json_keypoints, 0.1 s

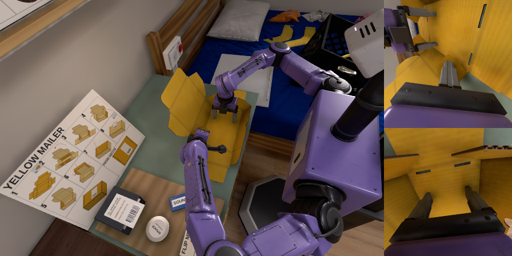R 441 -106 15, 0 0 -100, -99 -13 0, 80. L 479 40 52, 21 -77 -61, 7 63 -77, 0. Base. Camera 249 468 751, 33 -50 -80, -89 -44 -10
{"right": {"points": [440.9, -106.2, 134.8, 490.7, -99.5, 14.9, 391.5, -112.2, 14.7]}, "left": {"points": [454.8, 132.7, 125.0, 480.2, 46.8, 44.6, 478.8, 34.2, 60.1]}, "base": [0.0, 0.0, 0.000]}

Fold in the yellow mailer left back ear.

{"right": {"points": [440.0, -106.5, 126.8, 490.1, -99.5, 7.0, 390.7, -112.3, 6.6]}, "left": {"points": [442.4, 145.1, 138.4, 468.0, 58.9, 58.4, 466.6, 46.4, 73.9]}, "base": [-0.1, 0.0, 0.000]}
